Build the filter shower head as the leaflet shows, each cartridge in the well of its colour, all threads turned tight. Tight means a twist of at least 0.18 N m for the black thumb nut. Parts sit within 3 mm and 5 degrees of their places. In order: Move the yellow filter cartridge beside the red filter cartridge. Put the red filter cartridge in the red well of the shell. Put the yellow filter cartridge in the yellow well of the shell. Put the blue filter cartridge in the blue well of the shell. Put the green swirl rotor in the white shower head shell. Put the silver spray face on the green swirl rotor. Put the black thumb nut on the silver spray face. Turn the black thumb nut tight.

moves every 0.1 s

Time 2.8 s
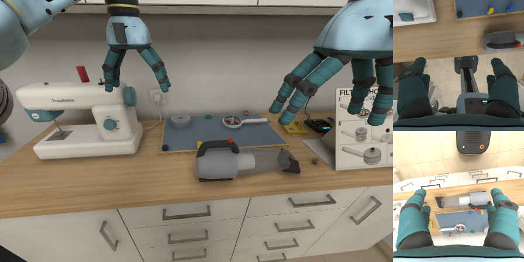C533 R548524305500600500400500502112t519434631i519566631m481566631r481434631e594502253 L463526344500600500600500499112t519566631i519434631m481434631r481566631e439507281 E501533

R499500499 L499500498
B500499502
B501497509
B502493519
R500499499 B504489529
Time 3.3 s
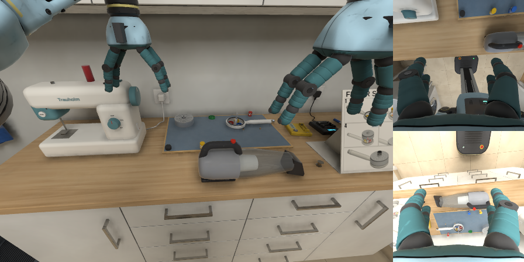C533 R548524305500600500400500502112t519434631i519566631m481566631r481434631e594502252 L462526344500600500600500499112t519566631i519434631m481434631r481566631e439507282 E501533

B505485538
B506482546
B507479555
B508477562
B509475569
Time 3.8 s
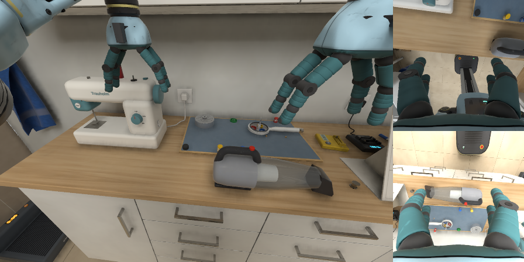C533 R548524305500600500400500502112t519434631i519566631m481566631r481434631e593502251 L462526344500600500600500499112t519566631i519434631m481434631r481566631e439508283 E501533

B510473574
B511471579
R500500499 B512469582
B512468585
B512468586
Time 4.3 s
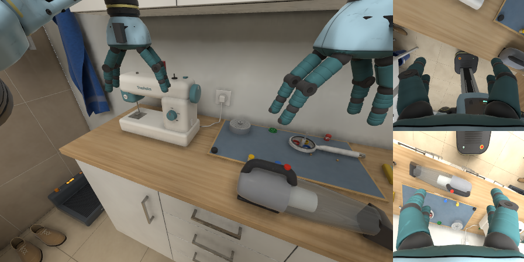C533 R548524305500600500400500502112t519434631i519566631m481566631r481434631e593502250 L462526344500600500600500499112t519566631i519434631m481434631r481566631e439508283 E501533

B512468587
B512468586
B512469584
B511470580
B511472576
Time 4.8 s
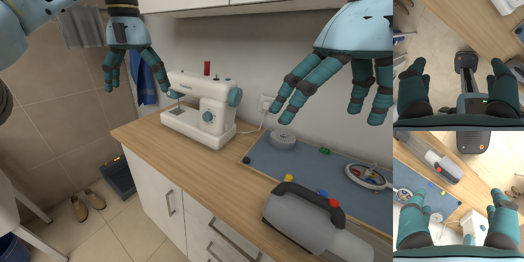C533 R548524305500600500400500502112t519434631i519566631m481566631r481434631e593502250 L462526344500600500600500499112t519566631i519434631m481434631r481566631e439507283 E501533

B510474571
B509476565
B507478558
B506481551
B505484542
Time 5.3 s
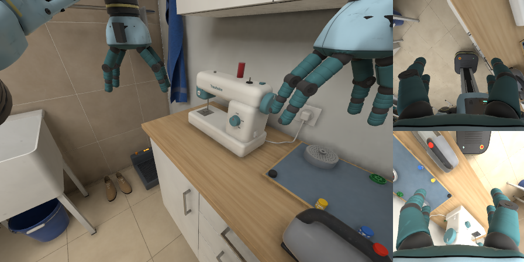C533 R548524305500600500400500502112t519434631i519566631m481566631r481434631e593502251 L462526344500600500600500499112t519566631i519434631m481434631r481566631e439507282 E501533

B504488533
B503491523
B502495514
hold
hold
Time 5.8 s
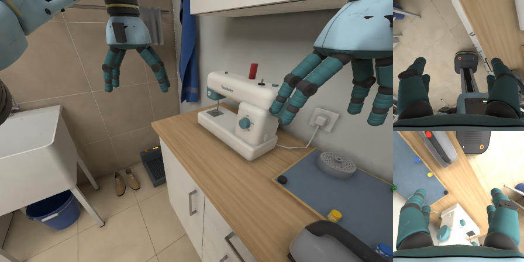C533 R548524305500600500400500502112t519434631i519566631m481566631r481434631e594502253 L462526344500600500600500499112t519566631i519434631m481434631r481566631e439507281 E501533

hold
hold
L500498499e501499502
R500501499e502496501 L500494499e501495501
Re505493501 L499489499e501490501
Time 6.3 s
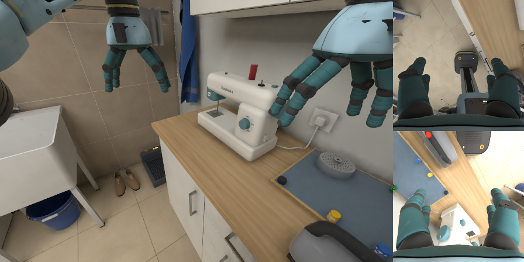C533 R548526305500600500400500502112t519434631i519566631m481566631r481434631e594503253 L463526344500600500600500499112t519566631i519434631m481434631r481566631e439508281 E501533

Re506490501 L499485498e501486501
Re507487501 L499482498e501483501
Re507485501 L500479498e501480501
Re508483501 L499477498e501478501
Re508483501 L499475498e501477502
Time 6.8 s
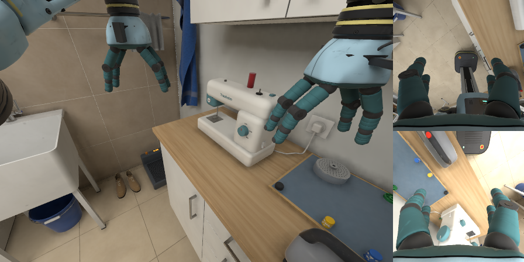C533 R548534305500600500400500502112t519434631i519566631m481566631r481434631e597506253 L462526344500600500600500499112t519566631i519434631m481434631r481566631e439508281 E501533

Re508482501 L499474498e502477502
Re508482502 L499474499e502476502
Re507482502 L500475499e501475501
Re507483502 L499477499e500477501
R499499499e505485502 L499480498e500480501
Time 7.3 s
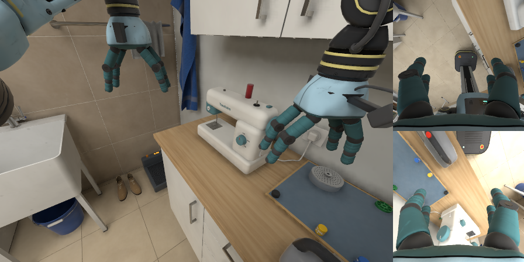C533 R548545305500600500400500502112t519434631i519566631m481566631r481434631e601509253 L462526344500600500600500499112t519566631i519434631m481434631r481566631e439508281 E501533

Re504487502 L499483498e500483501
Re503490502 L499486498e501487501
L499489498e501491501
Le502496501
hold
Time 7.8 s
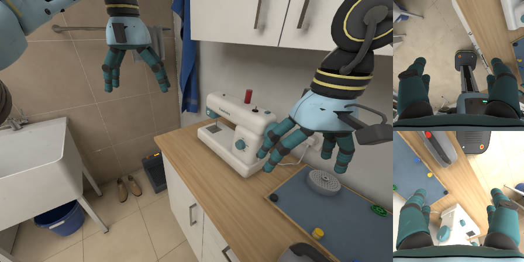C533 R548550305500600500400500502112t519434631i519566631m481566631r481434631e603509253 L462526344500600500600500499112t519566631i519434631m481434631r481566631e439507281 E501533

hold
hold
E497500
E480502
E451505
E416509
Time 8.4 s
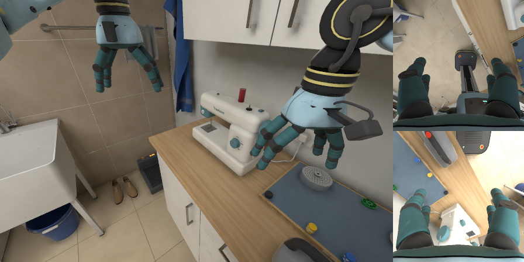C533 R545550306500600500400500498112t519434631i519566631m481566631r481434631e602509257 L458526343500600500600500503112t519566631i519434631m481434631r481566631e437507279 E499533

E385512
E362514
E351515
E352515
E366514
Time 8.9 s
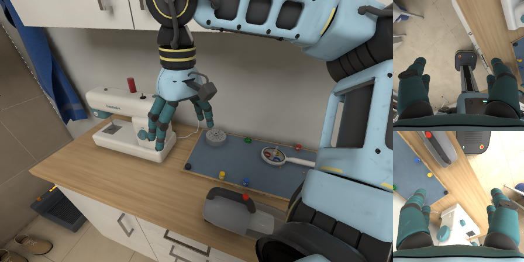C537 R483548319500600500425500434112t519434631i519566631m481566631r481434631e559508317 L393524291500600500575500567112t519566631i519434631m481434631r481566631e418506228 E459537

E392511
E428508
R501499499
hold
hold
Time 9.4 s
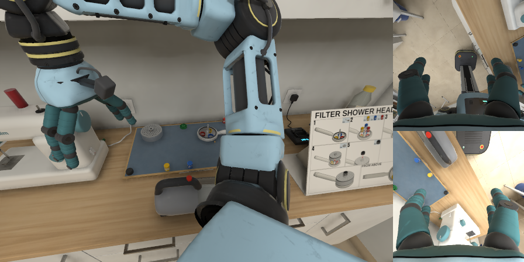C539 R451547307500600500455500411112t519434631i519566631m481566631r481434631e521507334 L378523247500600500544500590112t519566631i519434631m481434631r481566631e424505199 E437540

hold
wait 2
R501501500t500501500i500499500m500499500r500501500
R503510506500502500500t500512500i500488500m500488500r500512500
R507523515500504500500
R511539526500507500500t500511500i500489500m500489500r500511500
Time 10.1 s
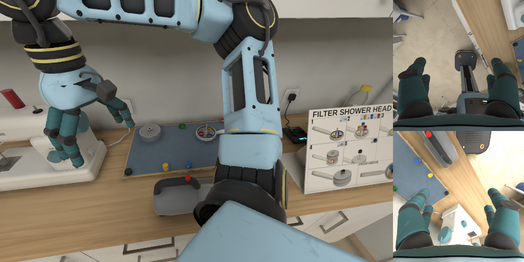C539 R450549308500600500455500411104t519440632i519561632m481561632r481439632e521508336 L378523246500600500543500590112t519566631i519434631m481434631r481566631e425505198 E436540

R513550535500509500500t500510499i500490499m500490499r500510499
R515557540500511500500t500511500i500489500m500489500r500510500e520537524
R516559541500511500500t500511500i500489500m500489500r500511500e521542523
R516560540501511500500t500512500i500489500m500489500r500511500e521544520
R516560540501511500500t500512500i500489500m500489500r500511500
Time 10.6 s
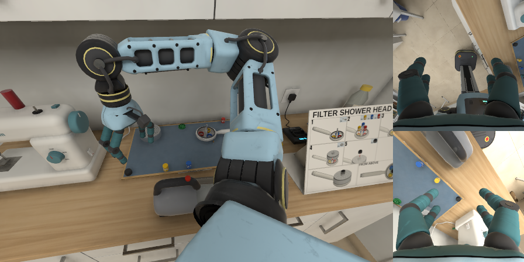C539 R456575325500600499441499419068t519459631i519543631m481543631r481456631e530525345 L378523246500600500543500590112t519566631i519434631m481434631r481566631e425505197 E436540

R515561540501511500500t500512500i500489500m500489500r500511500
R515561540501512500500t500512500i500489500m500489500r500511500
R515560538501511500500t500510500i500488500m500488500r500512500
R514558535502510500500t500505500i500489500m500489500r500511500
R511548528502507500500t500504500i500494500m500494500r500506500
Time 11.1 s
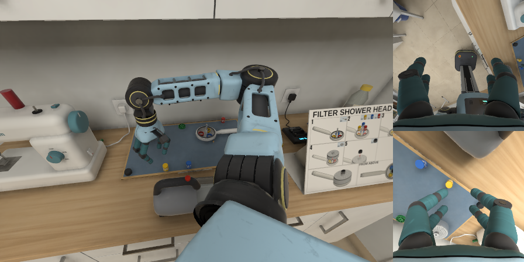C539 R462601342500600499429499430037t519475631i519528632m481528632r481472632e539543349 L377523246500600500543500590112t519566631i519434631m481434631r481566631e425505198 E436540

R508536519502505500500t500503499i500496499m500496499r500503499
R505520511t500508498i500490497m500490497r500510497
R502509504t500501500i500499500m500499500r500502500
R501502501
Rt500496501i500503501m500503501r500497501
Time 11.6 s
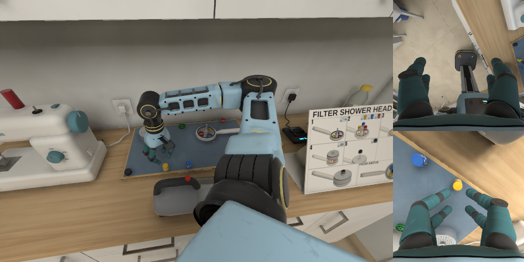C539 R464611348500600500426500433028t519478631i519522631m481522631r481478631e540548349 L377523246500600500543500590112t519566631i519434631m481434631r481566631e425505198 E436540

hold
Rt500499500
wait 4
R501499498
hold
hold
R501507498
R501516499
R501521499
